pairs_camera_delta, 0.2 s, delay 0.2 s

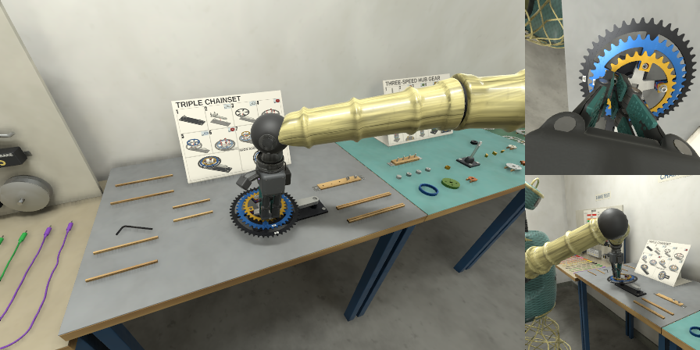R 19 98 626, 1 81 59, -22 -58 79, 8. Base. Camera 1383, 0 -81 -59

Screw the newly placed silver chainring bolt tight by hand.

position x=-2 y=-4 z=+5 rotation rx=-0.1 ry=-27.2 rz=-19.8 grip=+15
